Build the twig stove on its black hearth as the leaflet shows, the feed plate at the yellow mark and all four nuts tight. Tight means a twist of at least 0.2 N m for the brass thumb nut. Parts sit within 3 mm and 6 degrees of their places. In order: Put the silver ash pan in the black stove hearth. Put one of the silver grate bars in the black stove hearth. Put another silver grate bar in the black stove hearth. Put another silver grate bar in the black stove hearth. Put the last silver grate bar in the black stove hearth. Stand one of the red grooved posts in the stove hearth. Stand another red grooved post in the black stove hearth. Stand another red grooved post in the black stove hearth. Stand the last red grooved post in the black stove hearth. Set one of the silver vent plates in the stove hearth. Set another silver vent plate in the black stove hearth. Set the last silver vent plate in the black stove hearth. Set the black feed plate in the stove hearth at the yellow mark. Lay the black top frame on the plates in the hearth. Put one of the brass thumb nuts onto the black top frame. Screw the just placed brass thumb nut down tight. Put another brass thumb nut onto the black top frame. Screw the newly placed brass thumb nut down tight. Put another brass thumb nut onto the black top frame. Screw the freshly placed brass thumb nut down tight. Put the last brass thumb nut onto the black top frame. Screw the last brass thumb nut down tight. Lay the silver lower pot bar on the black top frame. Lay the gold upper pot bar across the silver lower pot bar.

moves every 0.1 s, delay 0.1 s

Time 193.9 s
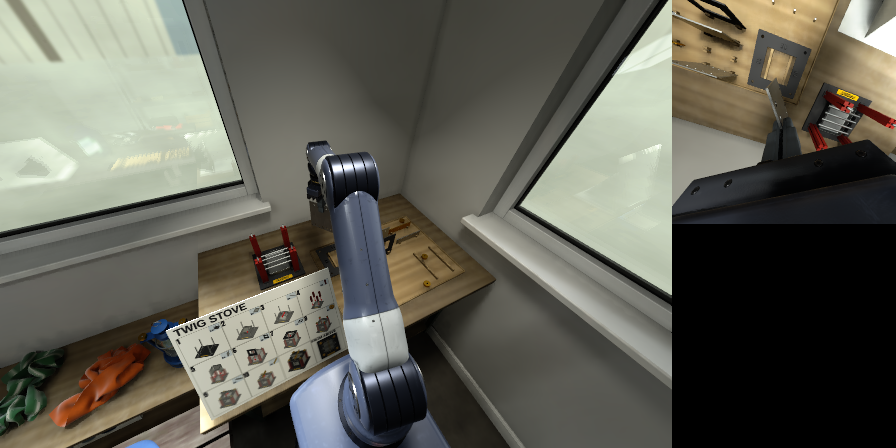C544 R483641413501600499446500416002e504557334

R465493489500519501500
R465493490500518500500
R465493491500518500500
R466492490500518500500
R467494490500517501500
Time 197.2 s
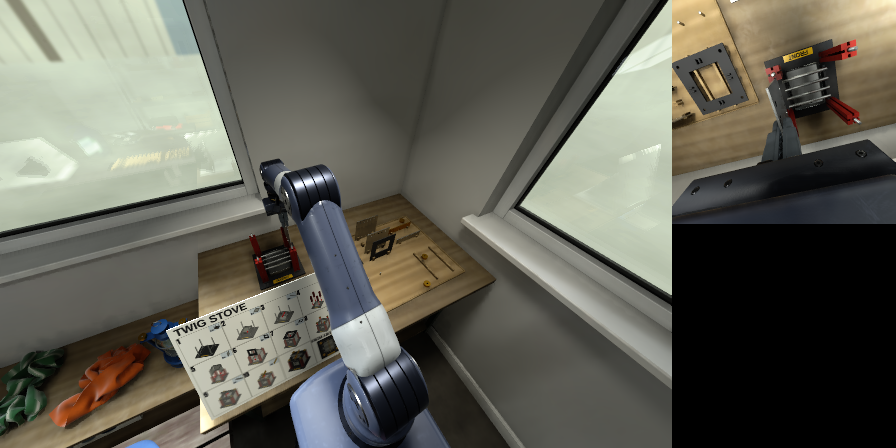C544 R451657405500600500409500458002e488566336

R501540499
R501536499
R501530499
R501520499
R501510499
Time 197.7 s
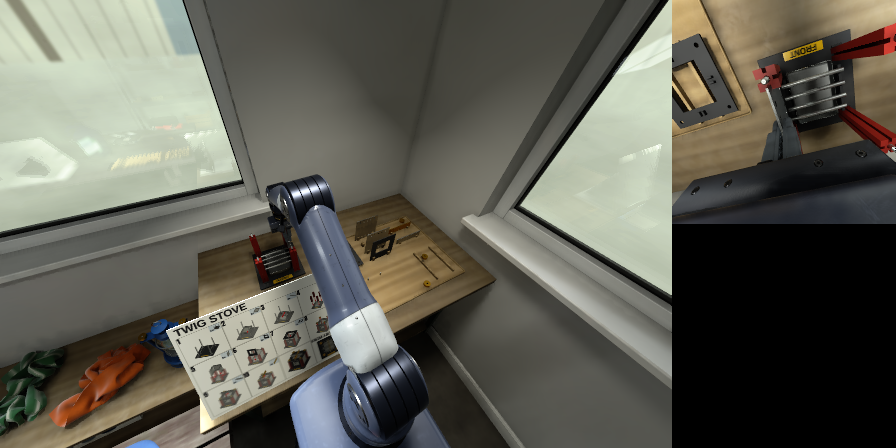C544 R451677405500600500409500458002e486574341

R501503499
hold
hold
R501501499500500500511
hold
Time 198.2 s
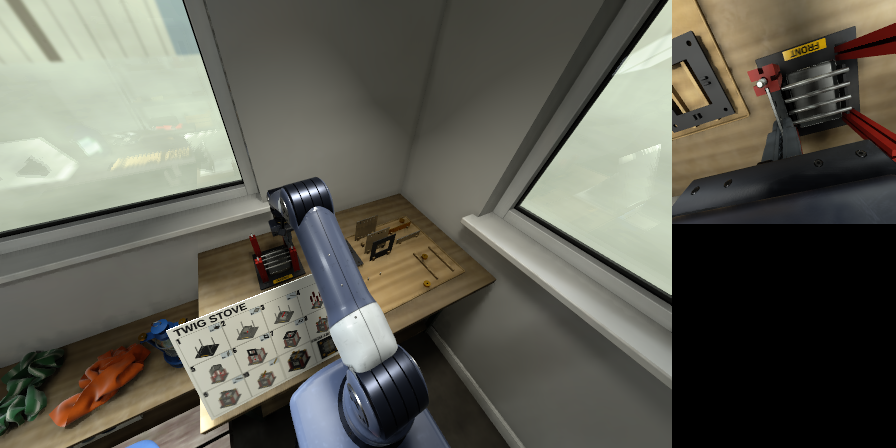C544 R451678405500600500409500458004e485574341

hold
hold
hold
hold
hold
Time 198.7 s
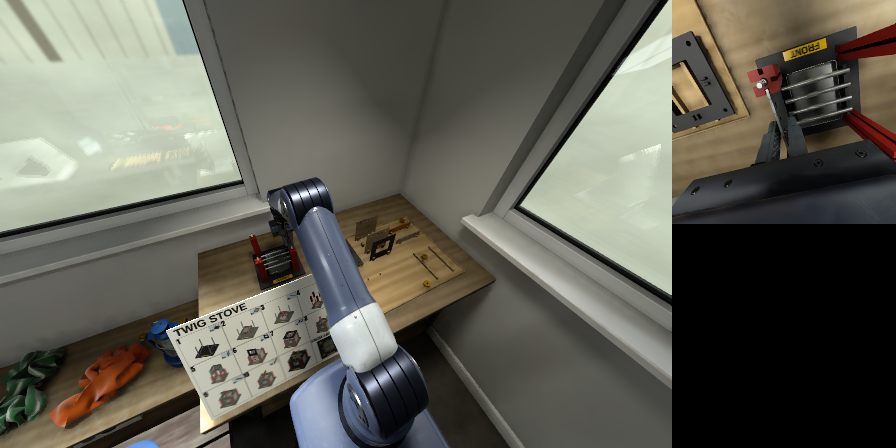C544 R451679405500600500409500458013e485574341

R500491500
R501482500
R502474499
R504471499500499500500
R511477501500495500500
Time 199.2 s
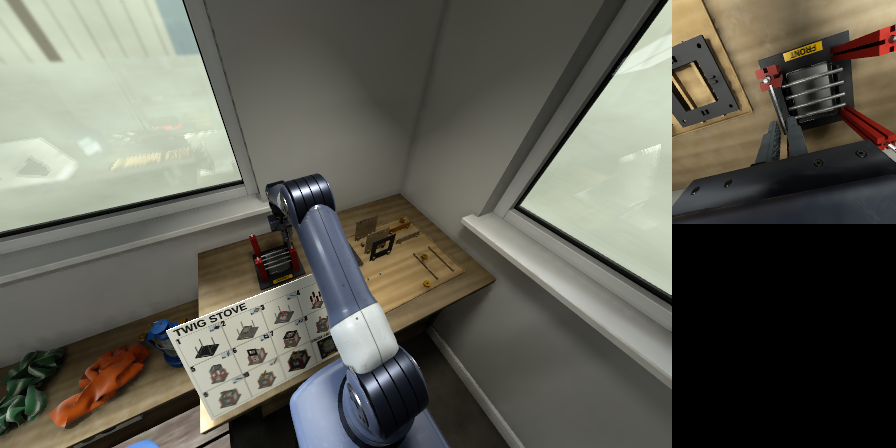C544 R452669405500600500410500457013e487569338

R520487502500490500506
R530495503500486500500
R536497504500484500500
R538498505500482500500
R538499505500482500500
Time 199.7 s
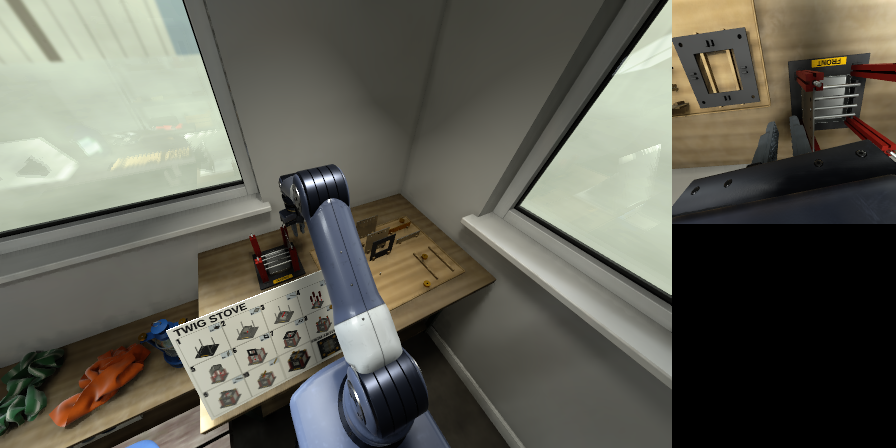C544 R467665407500600500424500435019e495564338

R538499504500482500500
R538499504500482500500
R538498504500482500500
R538498505500482499500
R537498504500483499500
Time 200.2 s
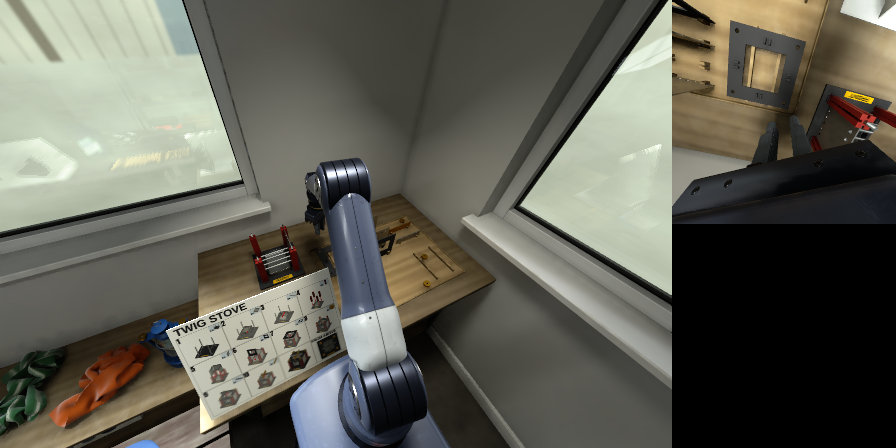C544 R488665410500600500450500413019e505562339

R538499504500482500500
R538499504500482500500
R538498504500482500500
R538498505500482500500
R538498505500482500500
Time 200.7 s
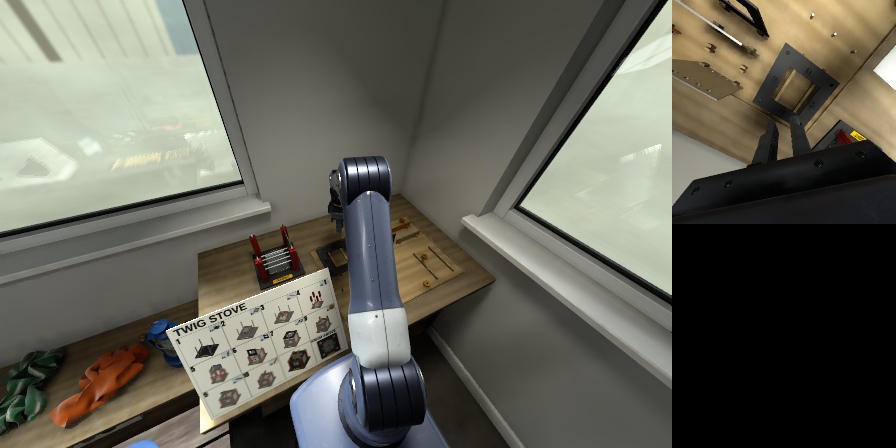C544 R506665412500600500479499402019e514561340

R538499504500482499500
R538499504500482499500
R538499504500482500500
R537498504501482500500
R538498505501482500500
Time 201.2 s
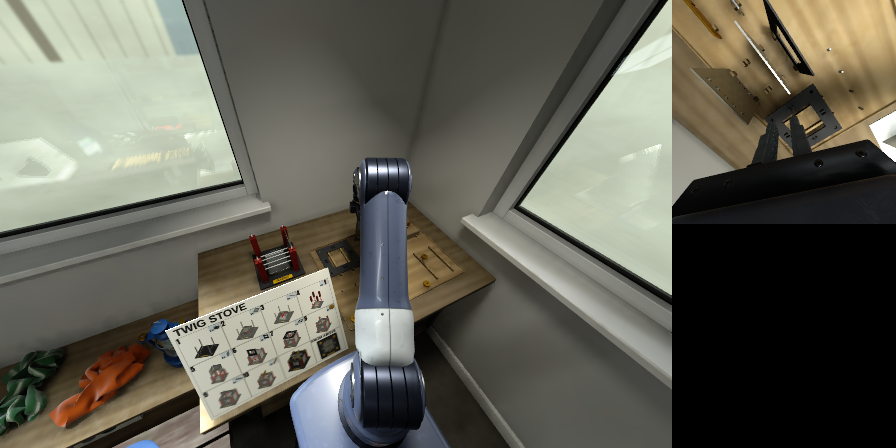C544 R529664415500600500517500401019e526563342

R537498505500483500500
R534499504500484500500
R527501503500487499500
R517506501500491499500
R509511500500496500500
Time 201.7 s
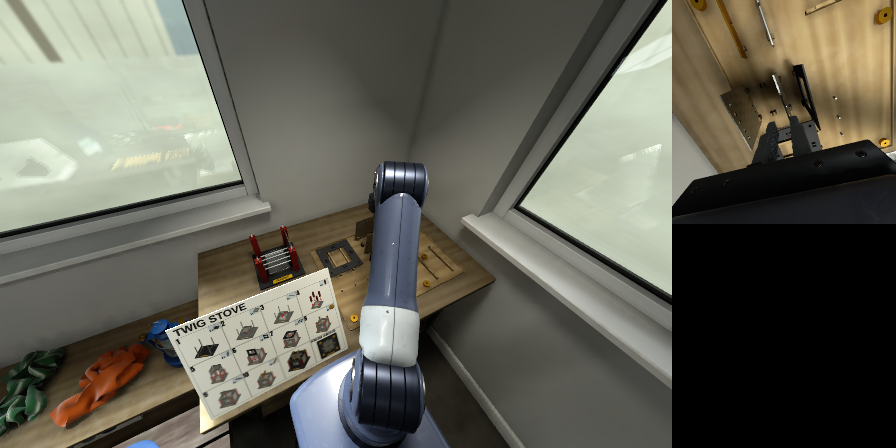C544 R544665418500600499541499409019e533565343

R503508500
hold
R500499499
hold
hold
hold
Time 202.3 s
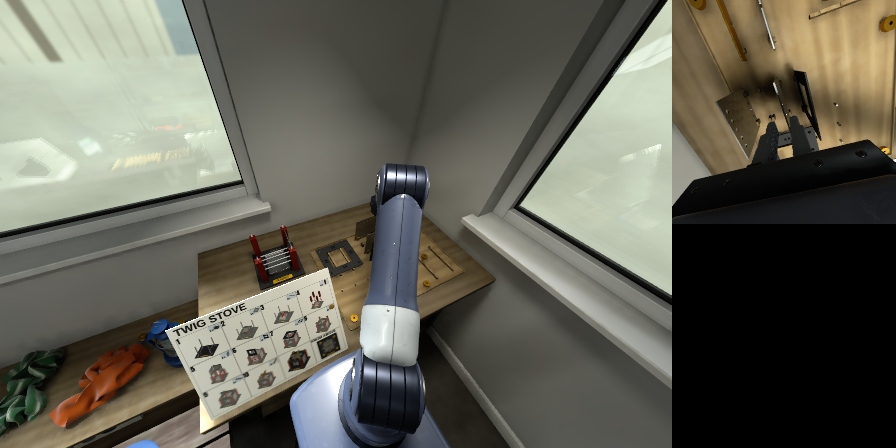C544 R546668418500600499543499410019e534567345

R499499499
R498499499
hold
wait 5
R500506499500499500500
R500513499
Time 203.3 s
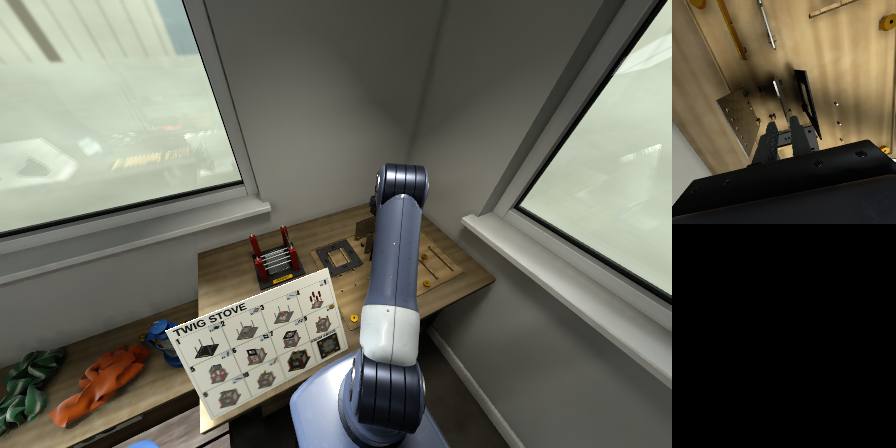C544 R545668418500600499543500410019e534568345

R500519499
R500521499
R500519499
R500515499
R500508499
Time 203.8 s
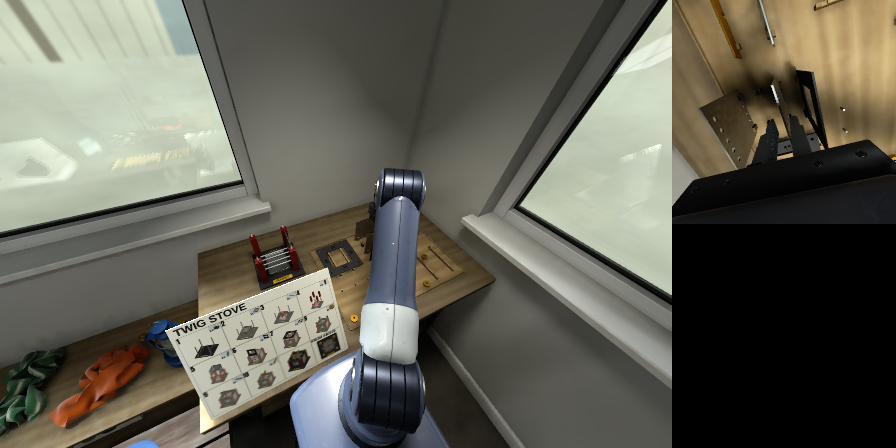C544 R545678418500600499544499410019e534573348

hold
hold
R500499499501500500481
hold
hold
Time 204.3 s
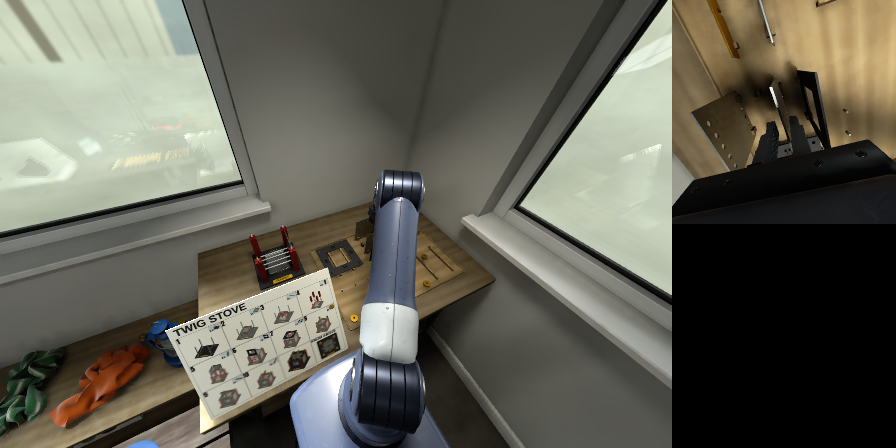C544 R545680418500600500544500410010e534573348

hold
hold
hold
R500491499
R500480499
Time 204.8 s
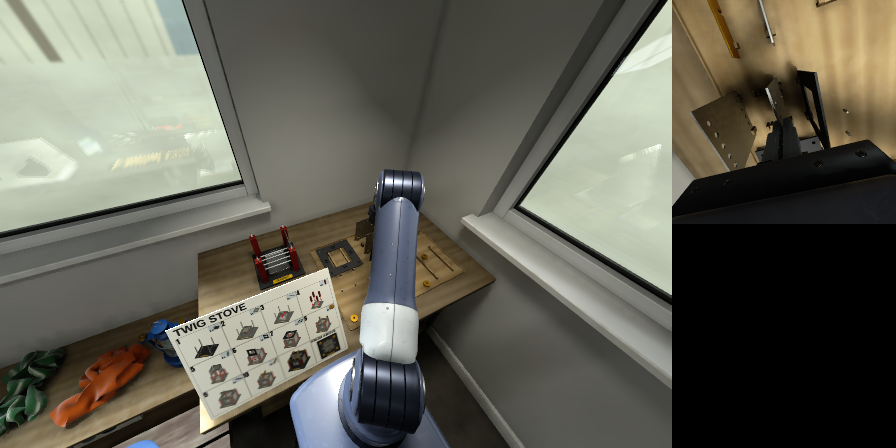C544 R545679418500600500544500410002e534572348

R498464499500499500500
R495452497500498500500
R486449495500495500500
R477452493500491500500
R466460492500488500500
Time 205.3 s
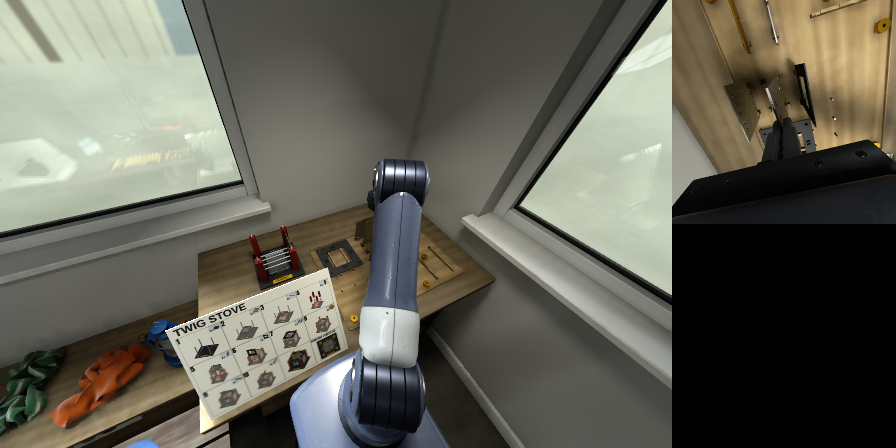C544 R539656416500600500551500414002e530561340

R458470490500485500500
R452480488500483500500
R450486488500482500500
R449489488500481500500
R448490488500481500500
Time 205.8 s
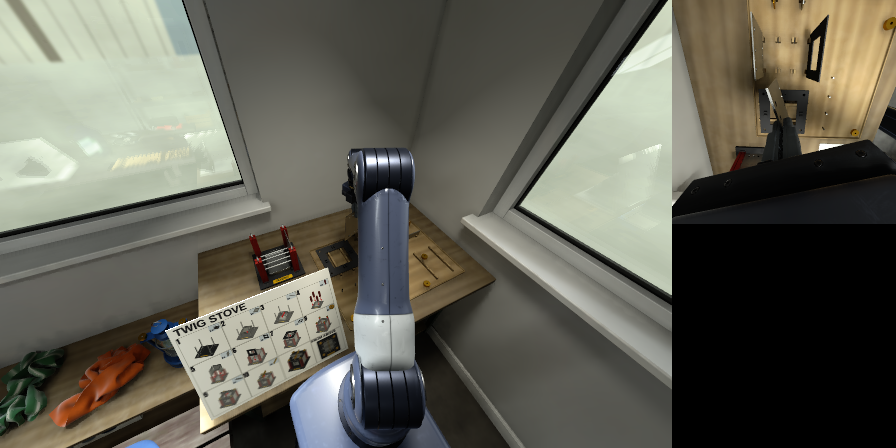C544 R514645411501600500576499435002e518553333

R450491487500482501500
R449490488500482501500
R449490488500482500500
R449490488500482500500
R450490488500482501500
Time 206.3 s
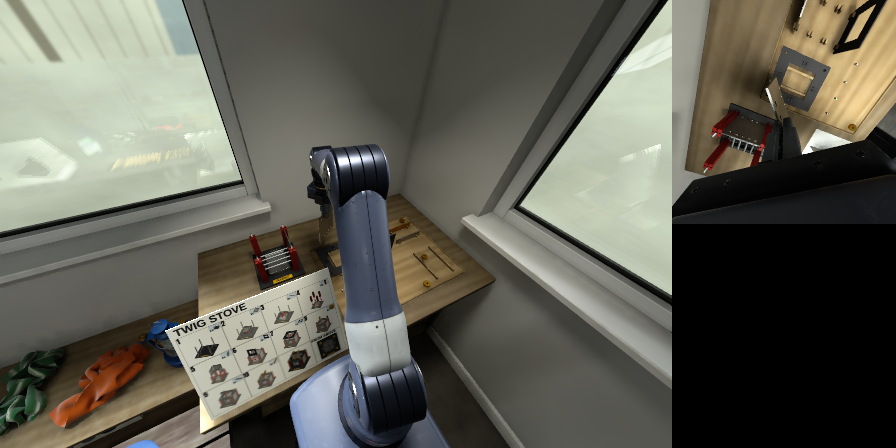C544 R485641405501600500593499464002e506551328

R450490488500481501500
R450491488500482500500
R449490488500482500500
R449490487500481500500
R450490488500481501500
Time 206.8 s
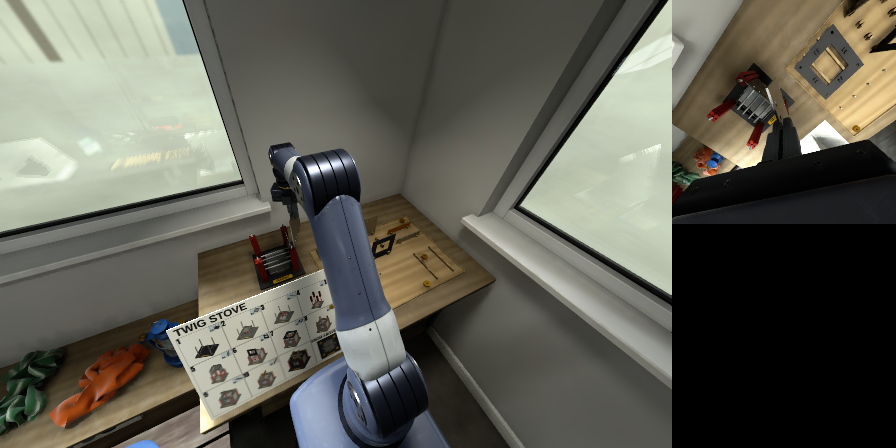C544 R457636399501600500600499500002e494553326

R450490488500482501500
R450491488500482500500
R452493489500483500500
R455497490500484501500
R463511491500486501500
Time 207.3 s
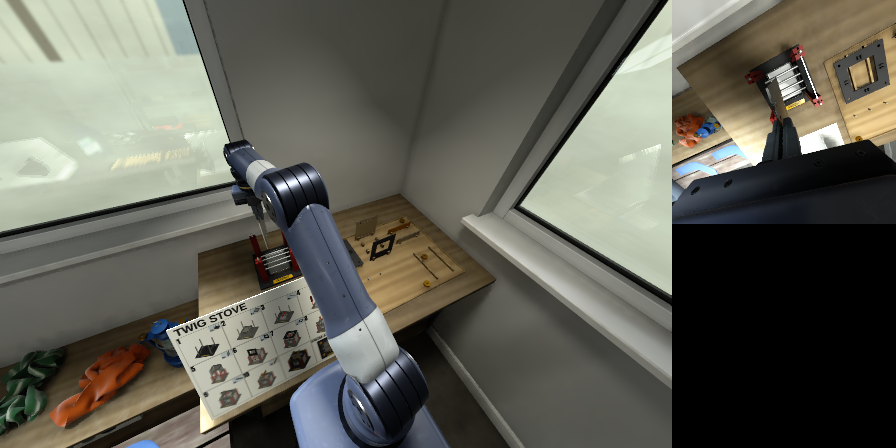C544 R429633393501600500594500533002e481560326

R473524493500490500500
R486526496500495500500
R496519499501498501500
R501509500
R502502499
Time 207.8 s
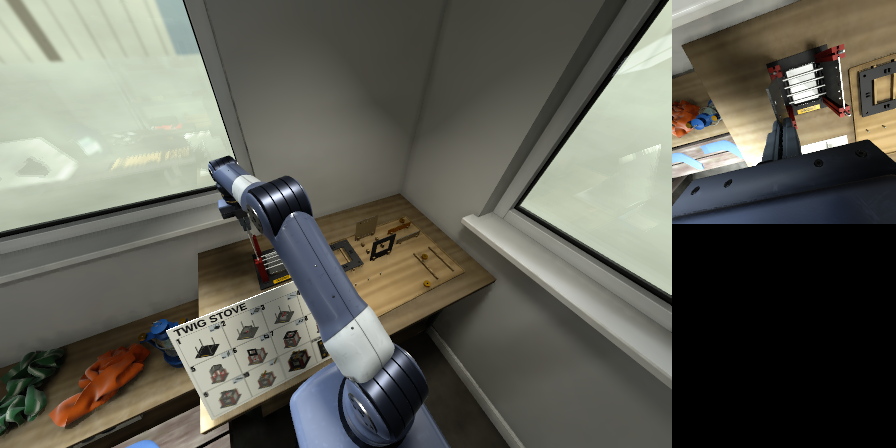C544 R421644391500600500591500542002e475566327

hold
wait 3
R502498500
R503498500
hold
hold
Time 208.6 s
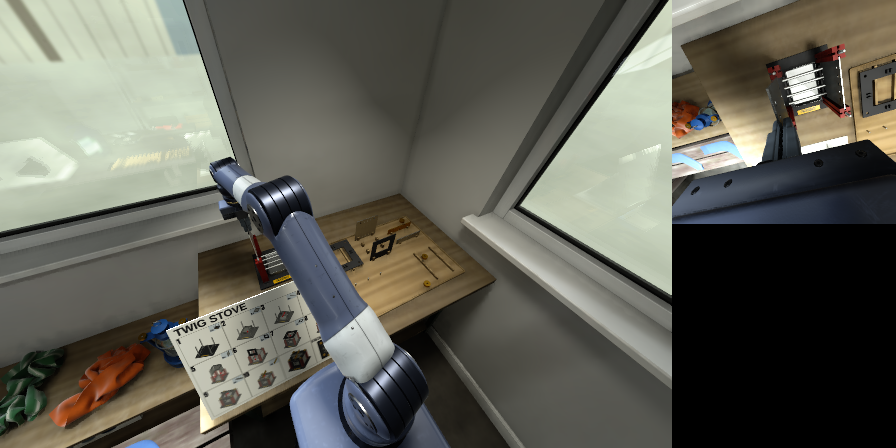C544 R422645391500600500591500542002e476565327

hold
R501498500
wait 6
R501500499
R501503500
R501505500
R501504500
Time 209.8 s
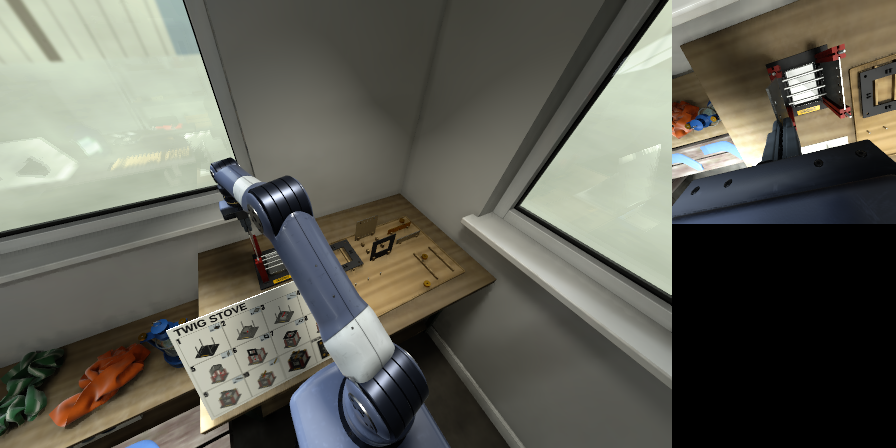C544 R422646391500600500591500542002e475566328

R501502499
hold
hold
hold
R501506499
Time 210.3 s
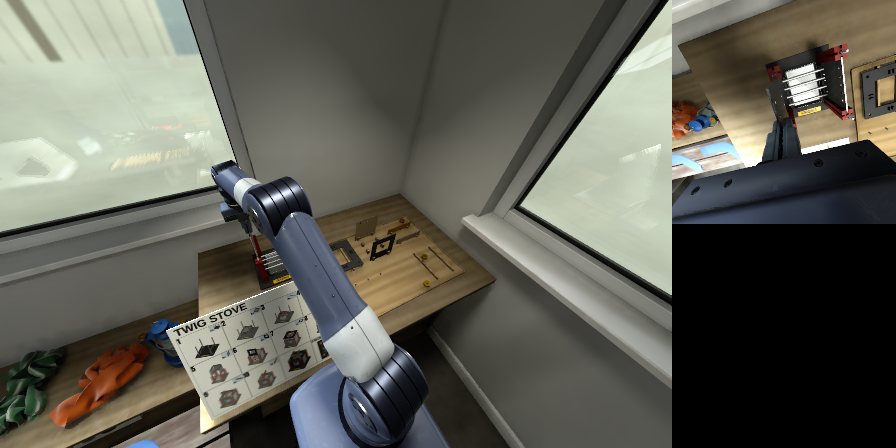C544 R422647391500600500591500542002e475566328

R501516499
R501527500
R502535500
R502540499
R501540499
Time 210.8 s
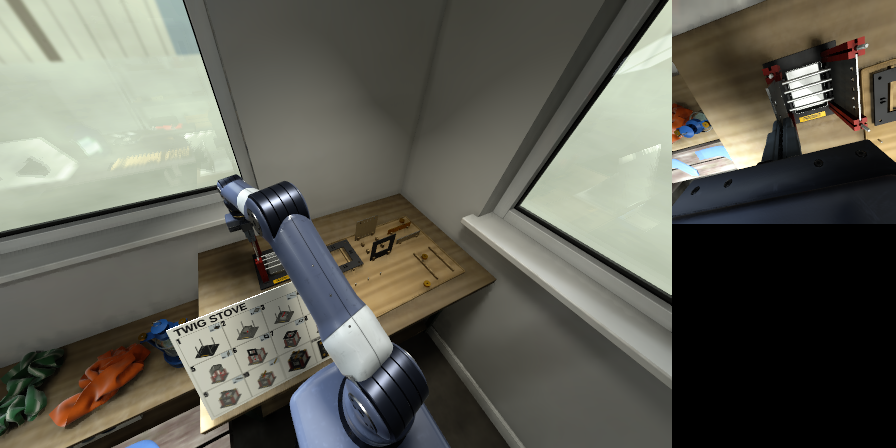C544 R422664391500600500591500542002e473572331

R501536499
R501529500
R502520500
R502510499
R501503499
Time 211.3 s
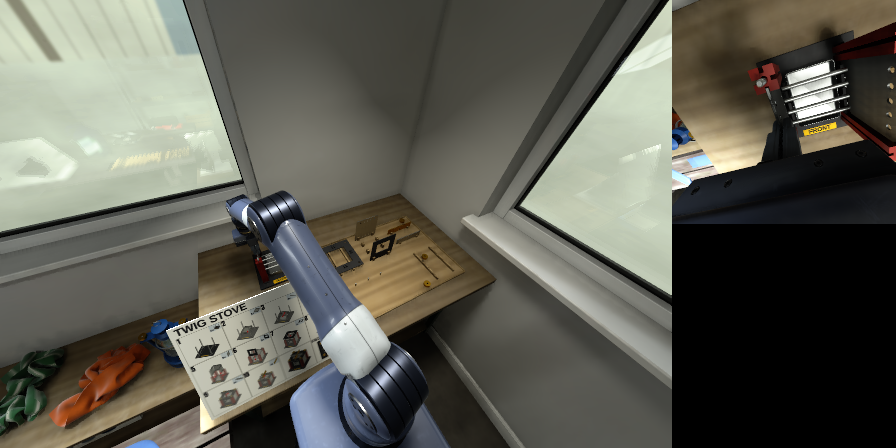C544 R422678391500600500591500542002e471578333

hold
hold
hold
R502501499500501500511
hold
hold
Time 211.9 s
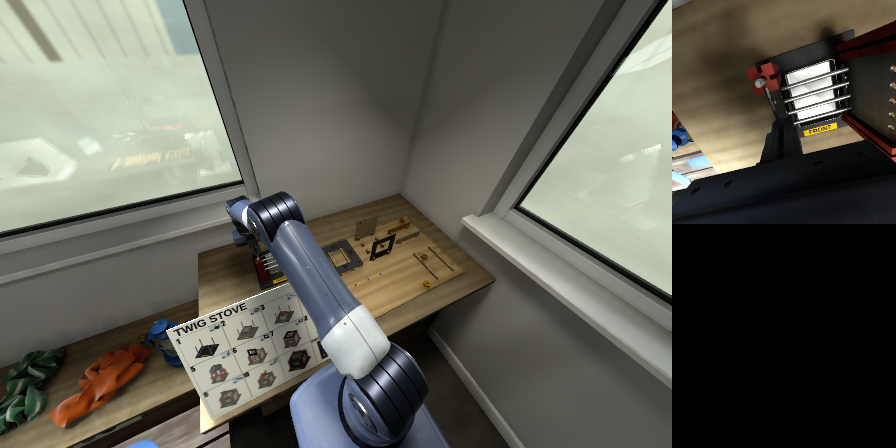C544 R422679391500600500591500541013e470579334

hold
hold
hold
hold
R501491500
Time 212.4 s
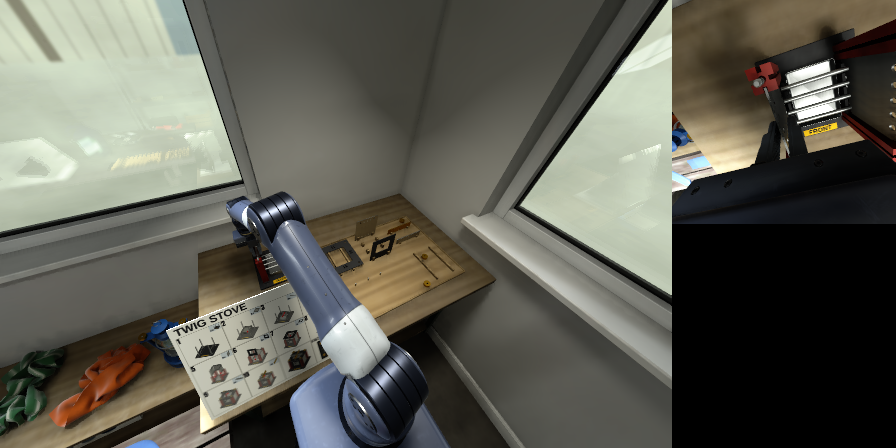C544 R422679391500600500591500541013e470579334

R501482500
R502474500
R504471500500501501500
R512478504499504501500
R523487508499508500506
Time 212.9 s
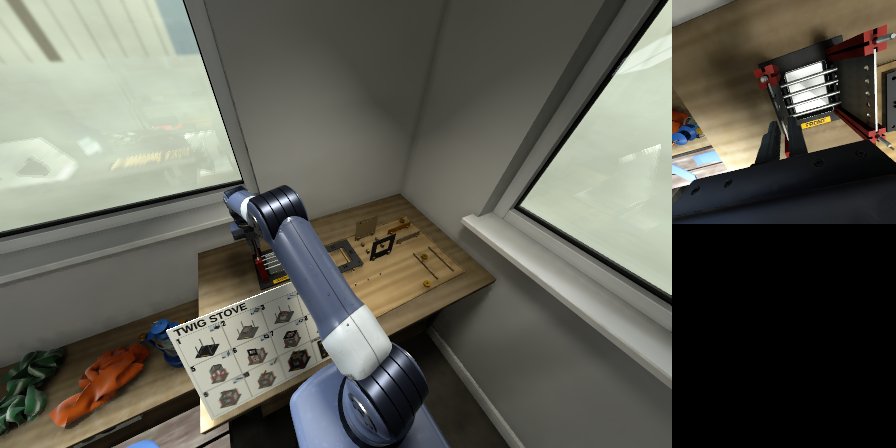C544 R424667392499600500592501539013e474572332

R534495513499512500500
R541497516500516501500
R546498518500518501500
R547498518499517501500
R547499518499518501500
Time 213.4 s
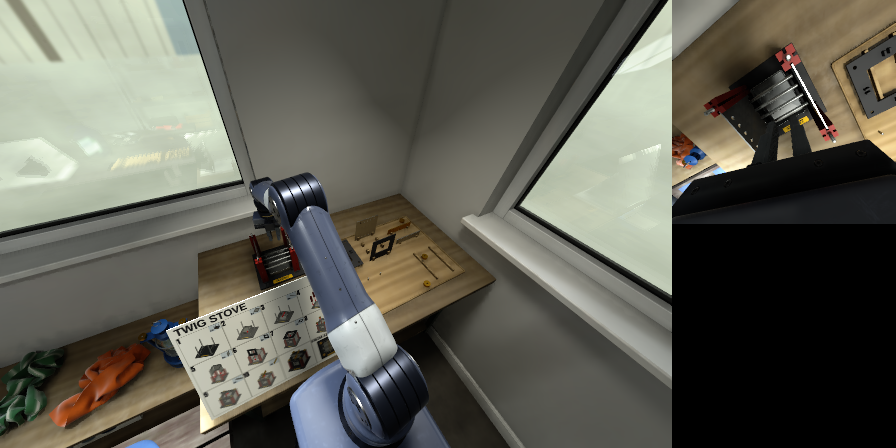C544 R443665400498600499599502514019e482568335

R545498518499518501500
R546498518499518501500
R547499518499517500500
R547499518499517500500
R547499519499518500500
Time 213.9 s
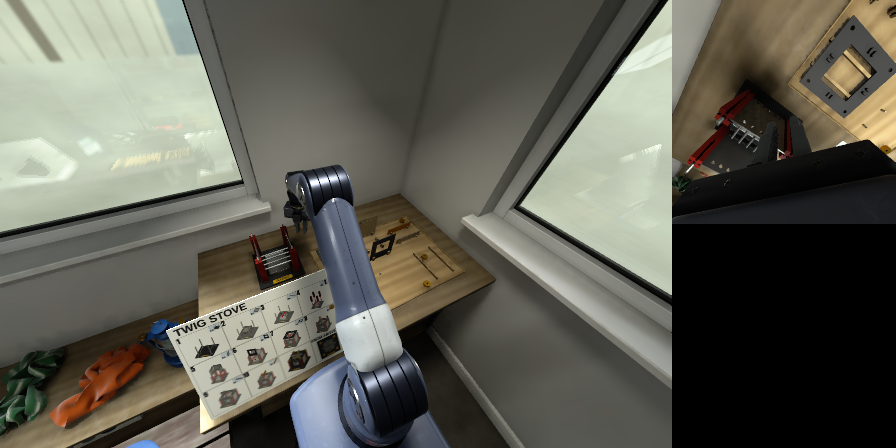C544 R468665410496600498598503480019e496566340

R545498518499518500500
R547498518499518501500
R546498518499517501500
R546499518498518500500
R545499518498518500500
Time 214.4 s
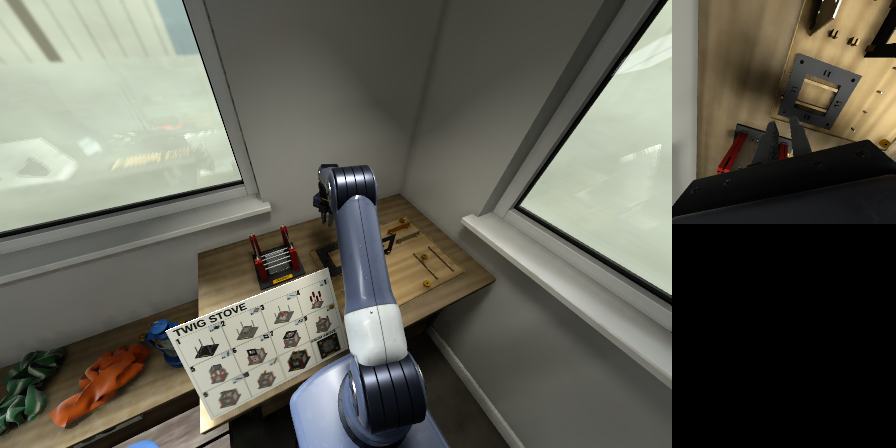C544 R496665422494600497584503445019e511570347

R547498518499518500500
R547498518499517500500
R546499518498517500500
R545499518498518500500
R544499517499517500500
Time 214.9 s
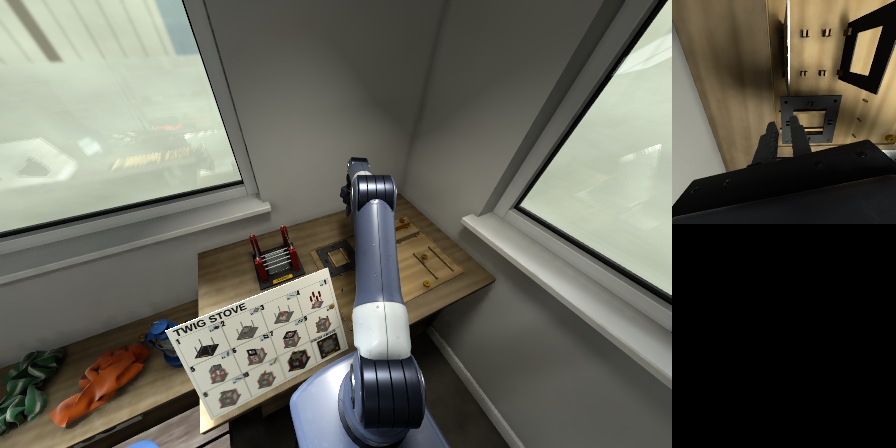C544 R521664432492600495560501420019e524580353

R539499515499515500500
R531501512499512500500
R520507508499508500500
R511511503500504500500
R504507500
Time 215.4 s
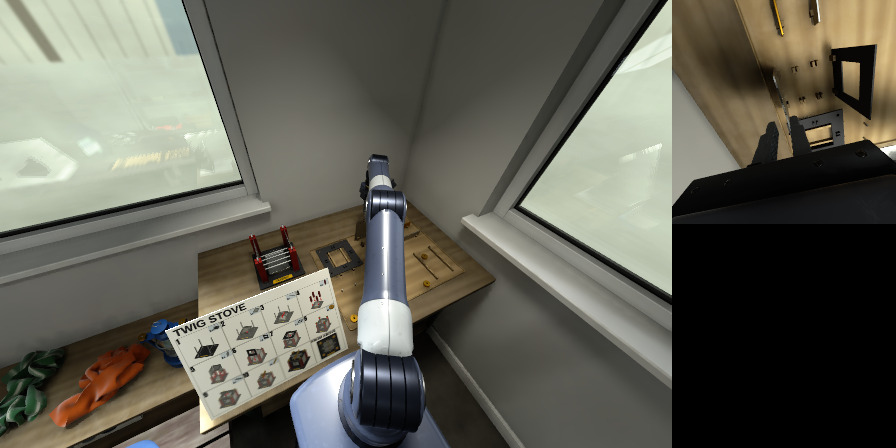C544 R535667438491599495544500410019e532593357

R501501499
hold
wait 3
R499499499
hold
R499499499
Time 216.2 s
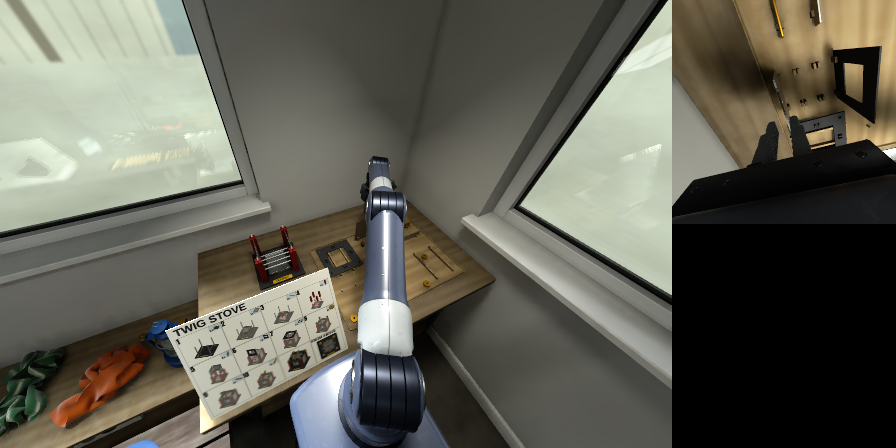C544 R535668438491599496544500410019e532593357

hold
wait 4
R500506498
R500513498
R500519499
R500521499
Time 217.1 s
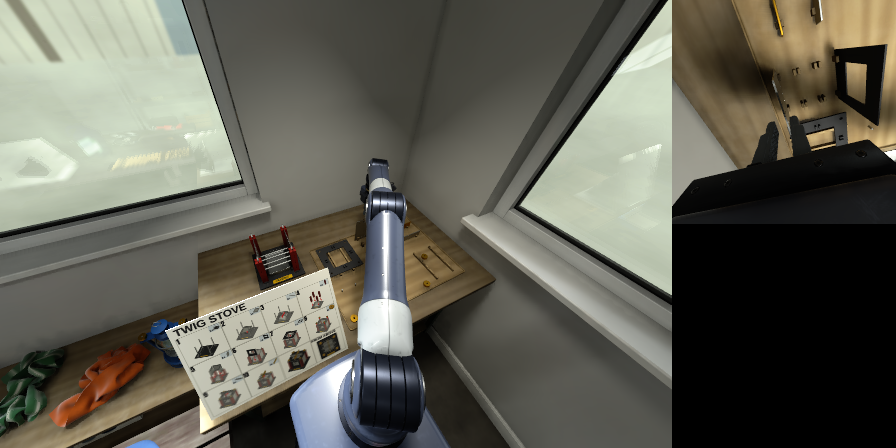C544 R535672438491599496544500410019e532595358

R500520499
R500514499
R500508499
hold
hold
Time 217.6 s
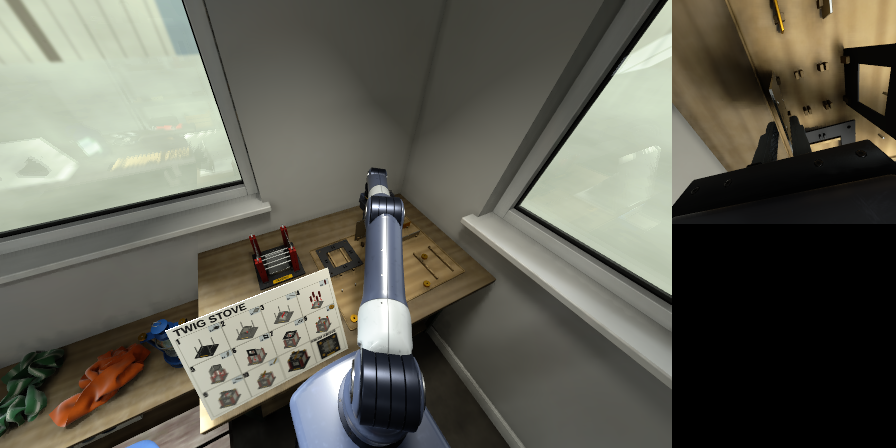C544 R535680438491599495544500410019e532598359

R500498499500500500481
hold
hold
hold
hold
